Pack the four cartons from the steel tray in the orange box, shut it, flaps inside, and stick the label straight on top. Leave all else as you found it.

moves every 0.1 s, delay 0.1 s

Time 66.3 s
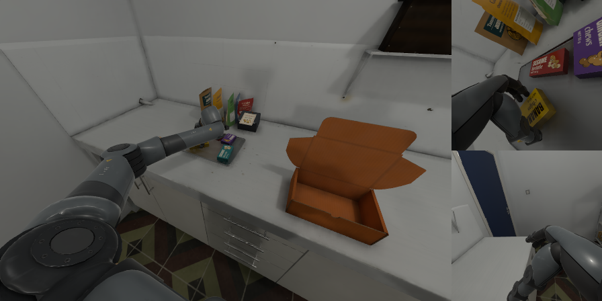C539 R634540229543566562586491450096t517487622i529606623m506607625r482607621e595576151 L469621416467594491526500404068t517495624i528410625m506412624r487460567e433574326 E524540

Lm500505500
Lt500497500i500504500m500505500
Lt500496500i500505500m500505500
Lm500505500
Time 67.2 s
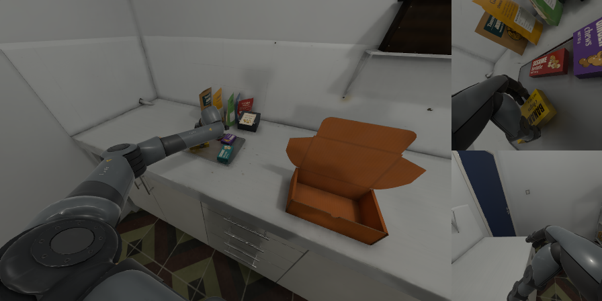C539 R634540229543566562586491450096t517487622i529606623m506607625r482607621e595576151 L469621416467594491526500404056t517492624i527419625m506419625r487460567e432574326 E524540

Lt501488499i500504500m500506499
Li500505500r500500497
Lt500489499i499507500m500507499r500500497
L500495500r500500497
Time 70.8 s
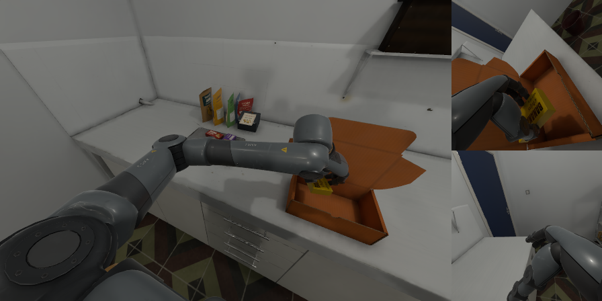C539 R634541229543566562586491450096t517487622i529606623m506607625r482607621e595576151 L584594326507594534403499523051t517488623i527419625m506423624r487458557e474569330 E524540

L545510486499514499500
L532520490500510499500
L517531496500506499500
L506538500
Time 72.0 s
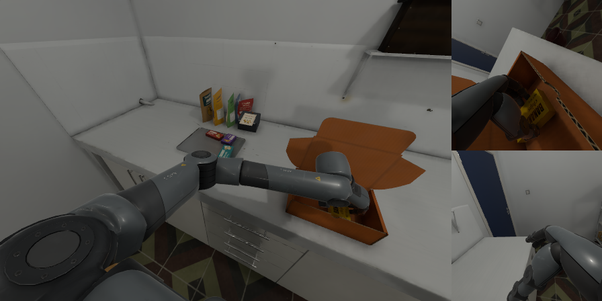C539 R634541229543566562586491450096t517487622i529606623m506607625r482607621e595576151 L603620320516594531409501542051t516488624i527419625m506423624r486457557e486578323 E524540

L499503501t502491499i500506499
L499501501t501496500i500502500m500501500
L500500501t500501500i500499500m500499500
L500496501i500499500
L500485500t500502500i500498500m500498500
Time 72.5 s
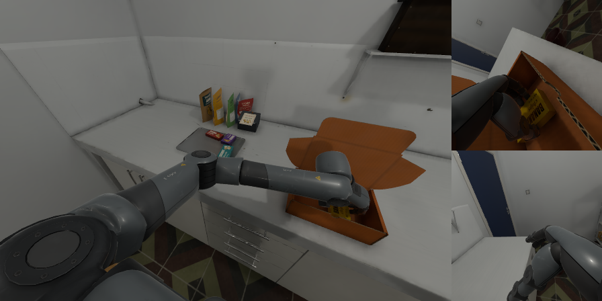C539 R634541229543566562586491450096t517487622i529606623m506607625r482607621e594576151 L603620320515594531409500542053t516490624i527418625m506422624r486457557e486577323 E524540

L500472500t500502500i500498500m500497500
L499459500t500506500i501494500m500491500r500501503
L497452501t500510500i501490500m500486501r500502506
L488457505t500515500i501486500m500482501r500503507
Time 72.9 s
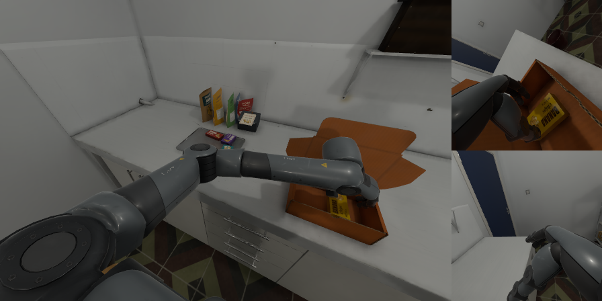C539 R634541229543566562586491450096t517487622i529606623m506607625r482607621e594576151 L602604321515594531409500542066t516495624i527412625m506414624r487458560e486570325 E524540

L476468510499500501500m500486500r500501506
L461481518498499501500i501493499r500500504
L450492524497499501500i500497500
L444497526497499501500
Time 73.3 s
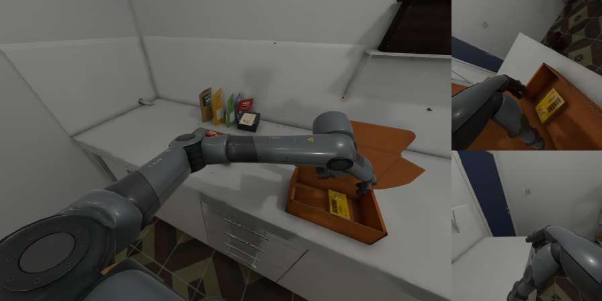C539 R634541229543566562586491450096t517487622i529606623m506607625r482607621e594576151 L587594328514595529409500541090t516507624i528400625m506400625r487459566e472568330 E524540

L442498526497499502500r500500501e446500507
L443499527497499502500e446498503
L444500528497498502500
L445501530497498502500
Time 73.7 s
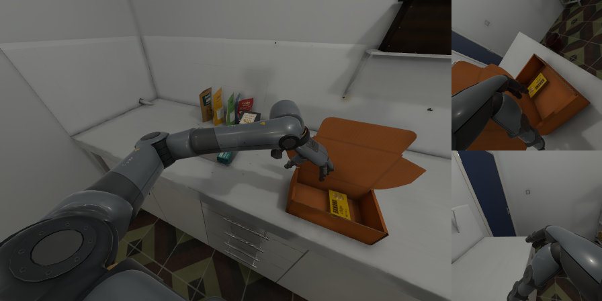C539 R634541229543566562586491450096t517487622i529606623m506607625r482607621e595576151 L562593339511596526408500540091t516507624i529399625m506400625r487459567e450568331 E524540

L447503533497499502500
L451505537497499502500
L453508540497498502500
L456509542496498501500
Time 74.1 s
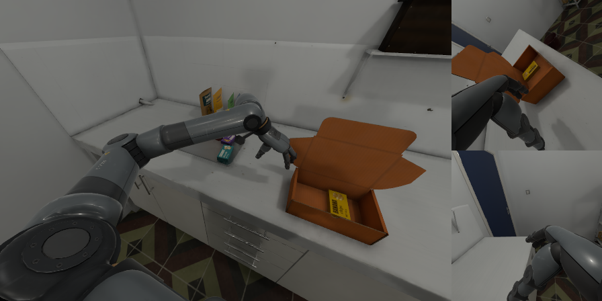C539 R634541229543566562586491450096t517487622i529606623m506607625r482607621e595576151 L541595354509597522407500538091t516507624i529399625m506400625r487459567e433568328 E524540

L457510545496498501500
L458511546497498502500e488496496
L458511545497498502500e494495499
L458510545496498502500e498496500
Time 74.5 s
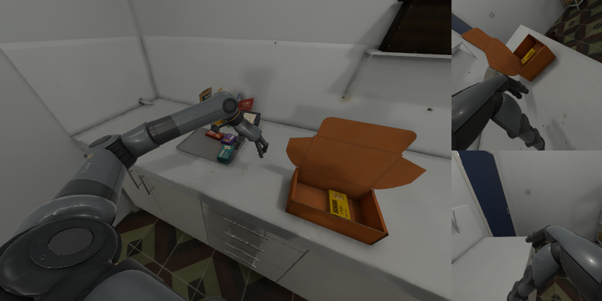C539 R634540229543566562586491450096t517487622i529606623m506607625r482607621e595576151 L522600374507598517406500535091t516507624i529399625m506400625r487459567e427566325 E524540

L458510545497498502500
L459510545497499502500
L462510541497499502500
L477507525
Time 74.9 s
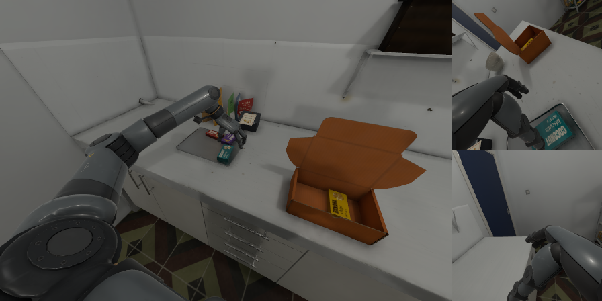C539 R634540229543566562586491450096t517487622i529606623m506607625r482607621e595576151 L504604393504599512406500533091t516507624i529399625m506400625r487459567e430566327 E524540

L492502509
hold
hold
hold
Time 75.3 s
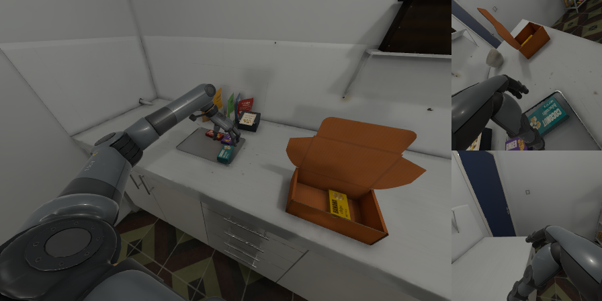C539 R634540229543566562586491450096t517487622i529606623m506607625r482607621e595576151 L502605395504599512406500533091t516507624i529399625m506400625r487459567e431566327 E524540

hold
L500501501
hold
hold
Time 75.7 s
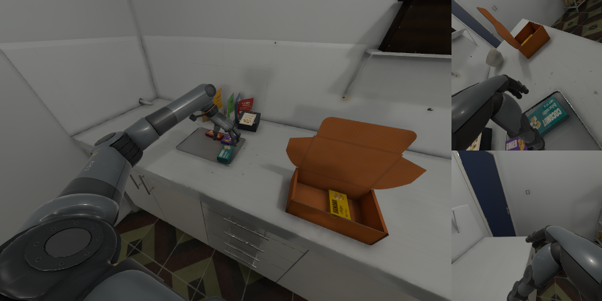C539 R634540229543566562586491450096t517487622i529606623m506607625r482607621e595576151 L502605395504599512406499533091t516507624i529399625m506400625r487459567e431566327 E524540

hold
L499513499500499500500t500495500i500504500m500505500
L498526498500498500500
L498529498i500503500m500505500
L499525500t500497499i500503499m500505500
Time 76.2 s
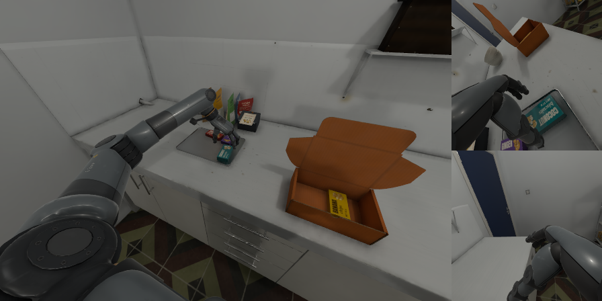C539 R634540229543566562586491450096t517487622i529606623m506607625r482607621e595576151 L502612395503599512405499531082t517502624i528403625m506404624r487459567e430569326 E524540

L500522500t500496500i500503500m500505500
L500518499t500495500i500504500m500505500
L500511499t500494500i500505500m500505500
Lm500505500
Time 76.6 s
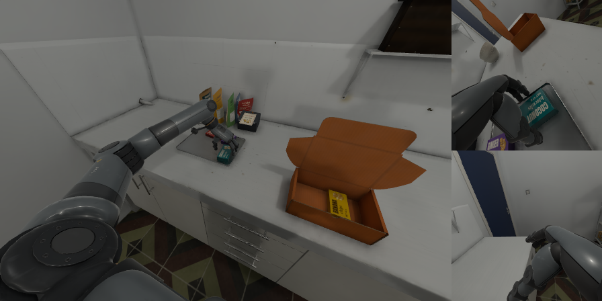C539 R634540229543566562586491450096t517487622i529606623m506607625r482607621e595576151 L502621394503599512405499531073t517498624i528407625m506410624r487459567e430573325 E524540

Lt500495500i500504500m500505500
Lt500495500i500505500m500505500
Lt500495500m500505500
Lt500496500i500505500m500505500
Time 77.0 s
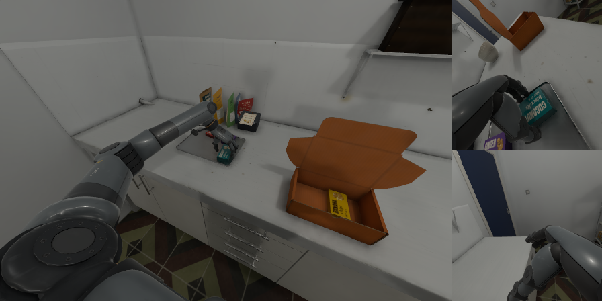C539 R634540229543566562586491450096t517487622i529606623m506607625r482607621e595576151 L502621394503599512405499531061t517492624i527413625m506416625r487459567e430573326 E524540

Lt500496500i500505500m500505500
Lt500496500i500505500m500505500
Lt500501500i500505500m500499500
Li500505500m500499500
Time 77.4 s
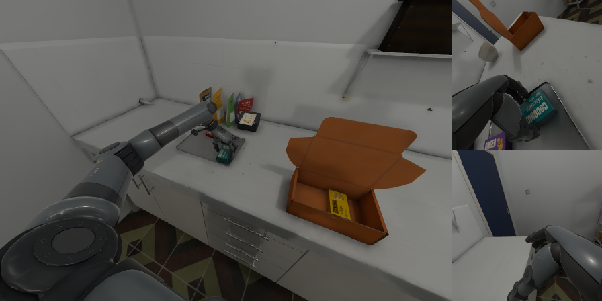C539 R634540229543566562586491450096t517487622i529606623m506607625r482607621e595576151 L502621394503599512405499531053t517489624i527419625m506420625r487459567e431573325 E524540

L499499500t500498500i500501500m500502500
Lt501492500i500501500m500504500r500500499
Lt501487500i500502500m500506499r500500497
Lt501488499i500504499
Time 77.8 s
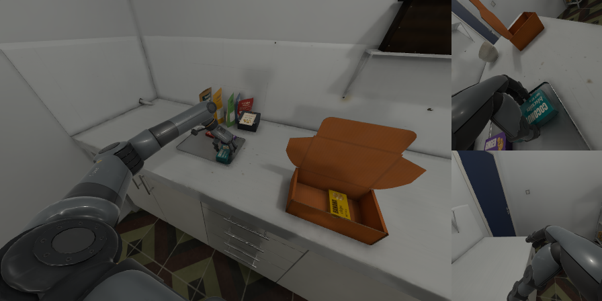C539 R634540229543566562586491450096t517487622i529606623m506607625r482607621e595576151 L501621394503599512405499531052t517488624i527419625m506420625r487459566e430573325 E524540

L501496499t500489499i500506499m500507498r500500497
L500490499r500500497
L500479500r500500497e497487502
L500466500m500506499r500500497e497484502
